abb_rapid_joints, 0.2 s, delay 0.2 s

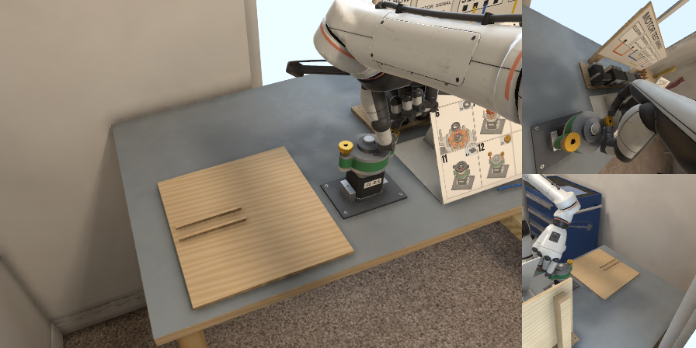R joints 8 3 102 -65 81 40, 542 -204 122, -22 -13 -97, 45 -89 1, 11, tips 20 43 155, 27 87 154, 9 63 90, -14 59 80, -31 59 72. Torso joints 300. Camera 107 315 635, 65 -35 -67, -53 -85 -7
MoveAbsJ [7.6,2.7,101.6,-64.9,81.4,40.5], vmax, fine, tool0;
g_MoveTo 10.5;
Set_thumb [19.9,43.3,154.6];
Set_index [26.8,87.2,154.4];
Set_middle [8.8,63.0,89.6];
Set_ring [-13.9,58.9,79.9];
Set_little [-31.1,59.2,72.0];
Set_torso [300.3];

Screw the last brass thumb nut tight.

MoveAbsJ [7.6,2.7,101.6,-65.0,81.4,40.5], vmax, fine, tool0;
g_MoveTo 14.0;
Set_thumb [22.6,41.4,154.1];
Set_index [24.8,91.0,155.6];
Set_middle [8.8,62.0,97.6];
Set_ring [-13.9,57.9,88.9];
Set_little [-30.1,56.2,80.0];
